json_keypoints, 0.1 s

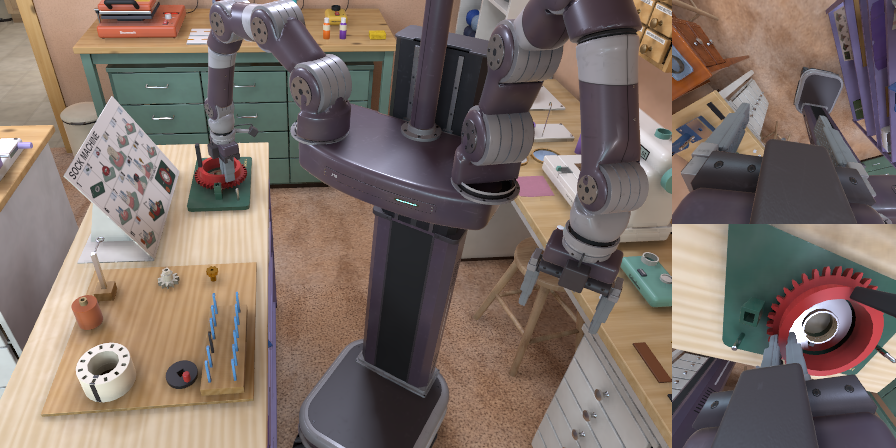R -32 -574 882, -1 0 -100, -40 -91 0, 11. L 272 388 1154, 0 0 -100, 0 -100 0, 94. Base. Camera 924 372 1738, -68 -40 -62, -53 85 3
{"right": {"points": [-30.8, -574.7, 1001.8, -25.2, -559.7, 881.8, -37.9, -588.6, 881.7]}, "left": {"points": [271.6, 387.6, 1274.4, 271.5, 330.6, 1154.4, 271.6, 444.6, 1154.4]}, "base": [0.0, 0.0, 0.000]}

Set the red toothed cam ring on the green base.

{"right": {"points": [-31.1, -574.1, 997.4, -28.0, -565.2, 877.4, -36.1, -583.5, 877.5]}, "left": {"points": [271.8, 387.7, 1274.3, 271.7, 330.6, 1154.4, 271.7, 444.6, 1154.3]}}
